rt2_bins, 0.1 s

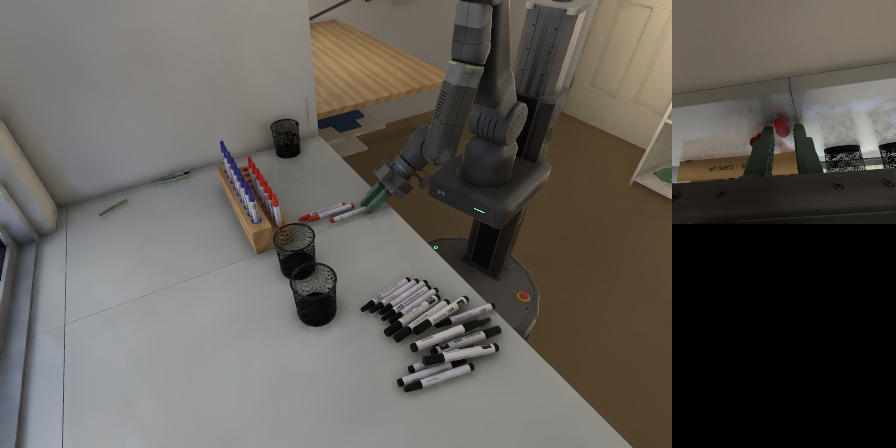R 452 -126 836, 68 -30 -67, 40 92 0, 20. Base. Camera 1084 435 1503, -51 -56 -65, -71 70 -4

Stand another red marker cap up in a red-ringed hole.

0 133 126 128 128 128 128 209 128 128 128
